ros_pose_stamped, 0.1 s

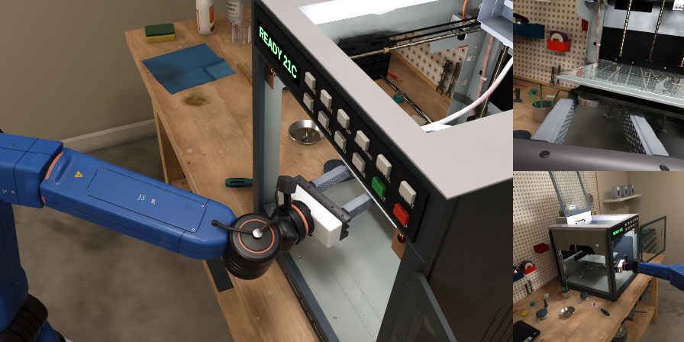R 612 -806 1075, 87 -50 0, -50 -87 1, 60. Camera -97 -881 1720, 67 29 -68, 39 -92 0
pose: {position: {x: 0.6120, y: -0.8059, z: 1.0750}, orientation: {x: 0.684, y: -0.181, z: 0.682, w: 0.185}}
gripper: {position: 0.0600}

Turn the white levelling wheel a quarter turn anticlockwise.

pose: {position: {x: 0.6103, y: -0.8127, z: 1.0745}, orientation: {x: 0.683, y: -0.181, z: 0.683, w: 0.185}}
